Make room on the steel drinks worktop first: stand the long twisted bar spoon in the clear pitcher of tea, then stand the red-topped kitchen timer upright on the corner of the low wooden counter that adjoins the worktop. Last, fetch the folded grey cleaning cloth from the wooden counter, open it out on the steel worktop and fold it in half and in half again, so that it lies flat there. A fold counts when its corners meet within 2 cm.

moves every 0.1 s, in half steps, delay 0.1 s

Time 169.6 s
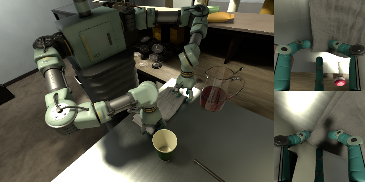C542 R496644336500600500571500570051t500464647i528516646m472516647e429578313 L545644382500600500403500523049t500533647i528483646m472484647e570561444

Rt500507499i493496498m507496498 Li499501500m501501500
Rt500518495i481489492m519489492
Rt500502500i499499500m501499500
Rt500507498i490494497m510494497
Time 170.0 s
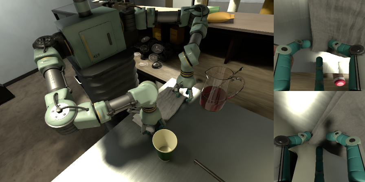C542 R496644336500600500571500570026t500475644i516509642m483510643e429578313 L545643382500600500403500523047t500531647i527484646m473484647e570561444

Rt500511496i487492494m514492494
Rt500510497i489494495m512493495
Rt500504500i496498499m504498499
Rt500498502i502502503m498502503
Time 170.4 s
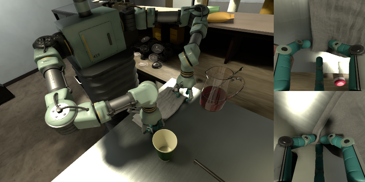C542 R496644336500600500571500570012t500481643i510505641m490506641e429578313 L545643382500600500403500523046t500531647i527484646m473484647e570561444

R496484502t500497502i503503503m496502503 L496484502
R495462504t500498502i503502503m496502503 L494460501
R494440507500498500500i503502502 L487438501500498500500
R492428510500496500500t500498501i503502502m497502502 L479428503500492500500
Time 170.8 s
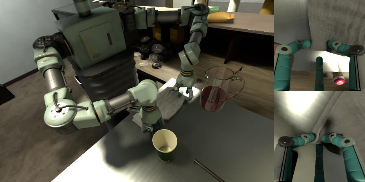C542 R496640337500600500571500571020t500478645i514508644m486508644e429575313 L544639382500600500403500523046t500531647i527484646m473484647e570558444

R490432516500482500500t500499501 L466432507499470498500
R489446518500464500500 L451446509500436500500
R489460525500448500500i501501501 L437460511500406500500
R492472530500438500500t500493500i511506501m490506501 L426472511500386500500
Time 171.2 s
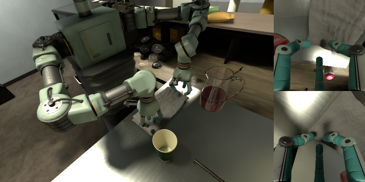C542 R494631339500600500560500580024t500477646i516509645m484509645e430568311 L538630384500600500400500497046t500531647i527484646m473484647e570556444

R497480532500436500500t500492500i511506501m489506501 L423480510500378500500
R503486531500440500500 L425486509500372500500
R509490531500444500500 L433490506500368500500
R515494528500450500500 L441492505500366500500
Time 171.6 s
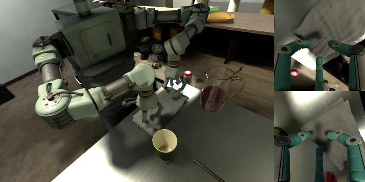C542 R495628344500600500530500595045t500469646i526515646m474515646e432564312 L527628385500600500424500435046t500531647i527484646m473485647e569560440

R519494529500452500500 L446494502500364500500
R523496527500454500500 L451496502500364500500
R528498527500454500500 L452498500500362500500
R532500527500454500500 L453500499500362500500
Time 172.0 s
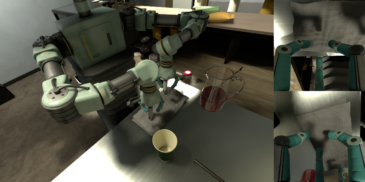C542 R499628348500600500504500600046t500469646i526515646m473515647e437562315 L519627385500600500487500401046t500531647i527484646m473485647e568567436

R536500527500454500500 L453500497500364500500
R538502527502452499500 L454502496497366499500
R543504527504450500500 L456504494496368500500
R550506528507448501500 L457506493493370499500
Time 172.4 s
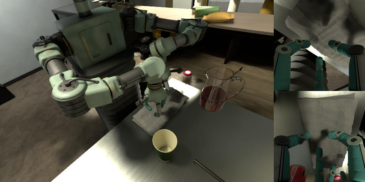C542 R505629353499600501478499598046t500469646i526515646m473515647e444561319 L513628384500600499557499418046t500531647i527484646m473485647e565575431

R555508526508448503500 L457508491491372500500
R560510526508446503500 L458510488491374500500e477532464
R562512525508446503500 L459512488491376500500e479514459
R562512527508446503500 L461514487490376498500e483494453
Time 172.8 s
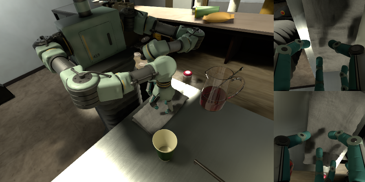C542 R514630357497600505451494587046t500469646i526515646m473515647e453561326 L507630383502600495596496473046t500531647i527484646m473485647e561582425

R552508523505456502500 L468512488490396498500e486490458
R533504516504470500500 L479506492493432499500
hold
R501498502 L493498499
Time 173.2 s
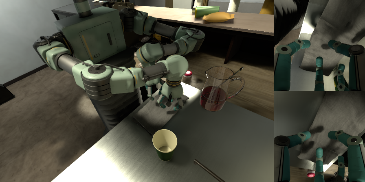C542 R521632359494600507435491576046t500469646i526515646m473515647e459561332 L503632381506600493598495518046t500531647i527484646m473485647e559581420

L496498500500496500500
hold
hold
R490516493500502500500t500497500i503502500m497502500 L490516498t500503500i503499500m498498500e496502495
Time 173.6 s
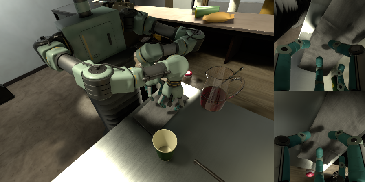C542 R521632360494600507435491575046t500469646i526515646m473515647e459561332 L503632381506600493598496519046t500531647i527484646m473485647e559581420

R484534483501502502500 L481534493499502498500e492504486
R479550477 L475552489497504497500i502499500e487508480
R477554473503502503500 L475556487e487510480
R481548478 L481550491m499500500e487510486
